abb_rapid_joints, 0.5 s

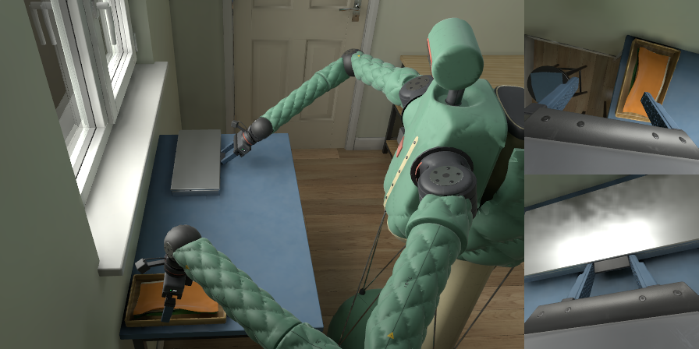R joints 61 68 -88 112 25 -37 64, 785 -380 40, 74 15 -66, 20 -98 0, 60. L joints 73 71 -74 110 73 -81 50, 748 475 213, 26 5 -96, 20 -98 0, 110. Torso joints 634. Base. Camera 427 1175 1217, 10 -77 -63, -99 -14 2
T_ROB_R: MoveAbsJ [61.2,68.0,-87.7,111.8,24.7,-37.5,63.7], vmax, fine, tool0;
T_ROB_R: g_MoveTo 59.9;
T_ROB_L: MoveAbsJ [72.8,71.3,-74.3,110.2,72.8,-81.0,50.3], vmax, fine, tool0;
T_ROB_L: g_MoveTo 110.0;
Set_torso [633.5];
Set_base [0.0,0.0,0.0];

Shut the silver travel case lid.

T_ROB_R: MoveAbsJ [61.3,68.0,-87.7,111.7,24.8,-37.5,63.6], vmax, fine, tool0;
T_ROB_R: g_MoveTo 73.9;
T_ROB_L: MoveAbsJ [72.8,71.3,-74.3,110.3,72.8,-81.0,50.3], vmax, fine, tool0;
